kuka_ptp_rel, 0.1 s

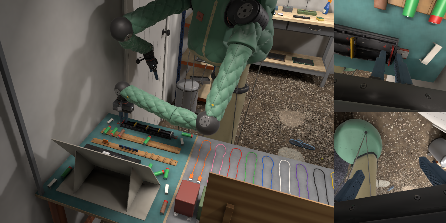R joints 83 -17 146 139 -50 -50 -121, 226 -395 86, -29 0 -96, -18 -98 5, 110. L joints 36 19 -68 98 40 -94 105, 621 -60 30, 0 -1 -100, 63 -77 1, 18. Torso joints 917. Base. Camera 1153 1152 1004, -47 -68 -57, -84 53 6

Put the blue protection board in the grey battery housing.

L: PTP_REL {A1 0.79, A2 0.89, A3 -0.11, A4 0.81, A5 1.09, A6 -0.20, A7 -2.82}
